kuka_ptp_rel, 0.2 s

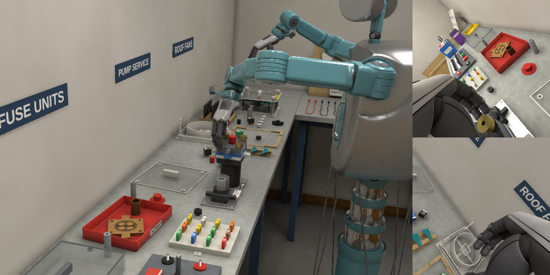R joints 80 73 -49 114 81 -81 24, 473 -339 345, 0 0 -100, 97 26 0, 36, tips 14 21 124, 24 72 125, 6 73 125. L joints 104 20 -112 85 81 -104 149, 518 199 177, -1 0 -100, -7 -100 0, 30, tips 15 -24 124, 23 -69 125, 6 -70 125. Torso joints 330. Base. Camera 190 1695 699, 23 -92 -32, -97 -26 4

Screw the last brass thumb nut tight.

R: PTP_REL {A1 -0.01, A2 -0.04, A3 -0.02, A4 0.12, A5 -0.08, A6 -0.03, A7 0.13}
R: GRIP(36.0)
L: PTP_REL {A1 0.99, A2 -3.36, A3 -3.27, A4 -7.42, A5 8.26, A6 -0.26, A7 6.26}
L: GRIP(21.6)
L: SET_thumb({thumb_x -0.4, thumb_y -3.1, thumb_z 0.0})
L: SET_index({index_x 0.0, index_y 5.0, index_z 0.0})
L: SET_middle({middle_x -0.4, middle_y 4.9, middle_z 0.2})
